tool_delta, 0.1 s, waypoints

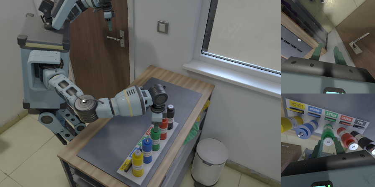R 77 841 757, 0 100 1, 7 -1 100, 36. L -213 667 1538, 8 100 1, -7 0 100, 39. Base. Camera 1025, 0 64 77, 100 0 0

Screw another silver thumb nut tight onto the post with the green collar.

R500500501501500507500 L500500501 B500500500
